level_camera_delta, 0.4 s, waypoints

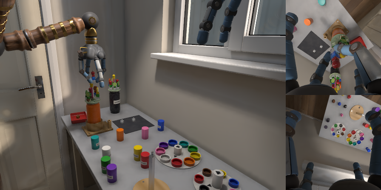R 232 1 425, 0 100 0, -14 0 99, 195, tips 0 -110 179, 109 0 179, 0 109 179, -109 0 179. L -251 220 962, -1 100 0, -85 -1 -53, 12, tips 0 16 178, 116 0 176, 0 -16 179, -117 0 177. Base. Camera 528, 0 30 95, 100 -1 0

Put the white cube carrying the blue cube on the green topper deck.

R500500500 L500559499507502504488t500474482i501500500m500538472r499500500 B500500500
